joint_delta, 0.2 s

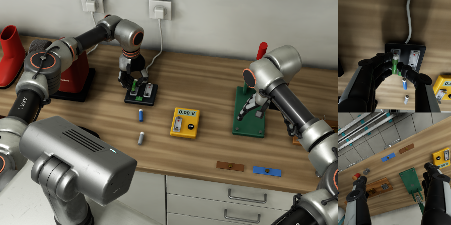R joints 99 30 -88 91 98 -97 -29, 645 -182 247, 0 0 -100, 0 100 0, 126, tips 0 -75 145, 23 74 147, 0 74 147, -23 74 147. L joints 85 29 -100 38 -83 79 -62, 725 337 55, 0 0 -100, 34 -94 0, 8, tips 0 14 144, 23 -12 146, 0 -12 147, -23 -12 146. Torso joints 726. Camera -195 -353 1285, 54 32 -78, 50 -86 -1

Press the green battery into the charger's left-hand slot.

L497501500504499496502492t500479489i500510496m500511496r500510496
